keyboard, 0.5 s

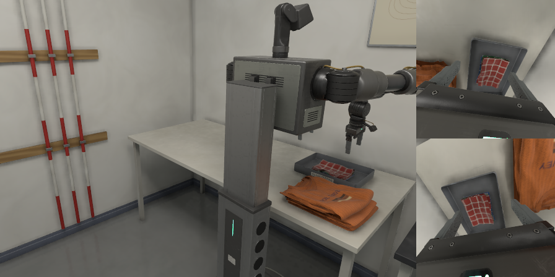R 741 504 1361, 10 99 13, -75 16 -64, 108. L 565 504 1566, 15 99 7, 75 -16 65, 108. Base. Camera 736, 0 32 95, 100 -1 0

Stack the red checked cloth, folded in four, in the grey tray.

esc
